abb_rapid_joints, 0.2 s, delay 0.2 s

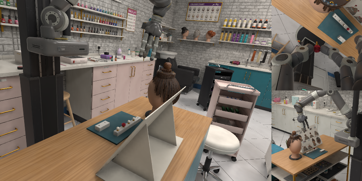R joints -43 28 -17 95 -17 82 56, 502 251 371, -17 -12 -98, 57 -82 0, 14, tips 0 -19 176, 30 96 176, 0 18 177, -30 94 176. Torso joints 869. Base. Camera 963 -596 454, -48 82 -30, 84 53 11
MoveAbsJ [-42.8,28.3,-16.8,95.3,-16.8,82.3,55.7], vmax, fine, tool0;
g_MoveTo 14.4;
Set_thumb [0.0,-19.4,175.7];
Set_index [30.3,96.1,176.1];
Set_middle [0.0,18.3,177.4];
Set_ring [-30.3,94.1,176.3];
Set_torso [869.5];
Set_base [0.0,0.0,0.0];

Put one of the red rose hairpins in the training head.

MoveAbsJ [-40.4,39.9,-11.1,72.3,-27.4,94.0,29.5], vmax, fine, tool0;
g_MoveTo 0.0;
Set_thumb [0.0,-12.8,173.4];
Set_index [30.3,96.0,176.2];
Set_middle [0.0,8.1,173.5];
Set_ring [-30.3,94.0,176.4];
